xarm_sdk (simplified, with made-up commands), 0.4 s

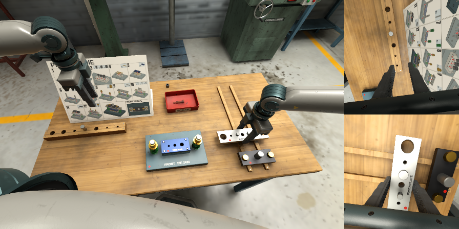R 506 -238 44, 0 0 -100, -95 -31 0, 58. L 450 399 209, -1 0 -100, 95 31 -1, 36. Base. Head 12 56. Camera 127 13 689, 54 11 -83, 20 -98 0
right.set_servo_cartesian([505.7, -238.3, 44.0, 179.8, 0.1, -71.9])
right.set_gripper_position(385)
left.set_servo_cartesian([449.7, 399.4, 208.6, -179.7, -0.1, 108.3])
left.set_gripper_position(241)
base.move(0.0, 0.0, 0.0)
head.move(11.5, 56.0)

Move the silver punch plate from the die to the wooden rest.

right.set_servo_cartesian([505.5, -237.1, 33.1, 179.8, 0.0, -71.9])
right.set_gripper_position(315)
left.set_servo_cartesian([449.2, 400.5, 208.7, -179.7, 0.0, 108.2])
base.move(-0.1, 0.0, 0.0)
